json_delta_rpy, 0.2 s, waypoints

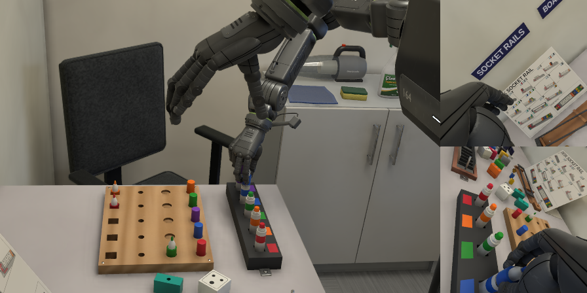R 365 -268 100, -1 -1 -100, 65 76 -1, 14, tips 13 26 104, 20 52 105, 5 53 104, -8 36 48, -19 35 43. L 529 265 486, 0 0 -100, -100 0 0, 81, tips 13 10 103, 18 -89 104, 3 -90 105, -11 -90 102, -24 -88 86. Base. Camera 621 836 720, -15 -89 -43, -99 13 7

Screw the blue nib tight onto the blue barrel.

{"right": {"position": {"x": 0.5, "y": 1.0, "z": 0.4}, "rotation": {"roll": 0.4, "pitch": -0.5, "yaw": -22.0}, "grip": 0.00, "thumb": {"thumb_x": 1.2, "thumb_y": 7.2, "thumb_z": -2.1}, "index": {"index_x": -1.0, "index_y": -5.0, "index_z": -1.0}, "middle": {"middle_x": -0.1, "middle_y": -3.9, "middle_z": -1.8}, "ring": {"ring_x": -0.1, "ring_y": 0.1, "ring_z": -0.3}, "little": {"little_x": 0.3, "little_y": 0.0, "little_z": 0.1}}, "left": {"position": {"x": -0.2, "y": -0.1, "z": 0.3}, "rotation": {"roll": -0.1, "pitch": 0.0, "yaw": 0.0}}, "base": {"forward": 0.1, "left": 0.1, "turn_left": 0.0}}
